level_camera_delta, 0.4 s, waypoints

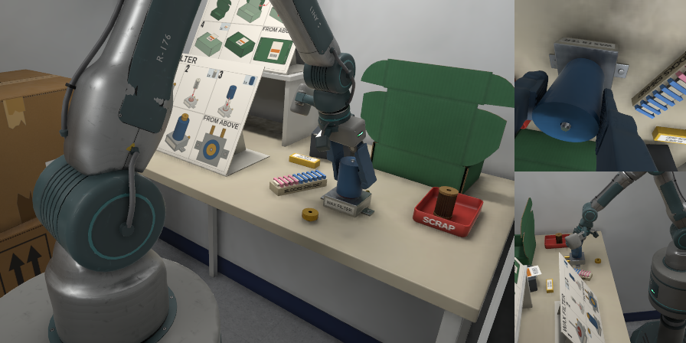R 203 362 819, 25 94 22, -67 0 75, 62. Camera 432, 1 41 91, 100 -3 0

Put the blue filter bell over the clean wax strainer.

R500505500500500500492
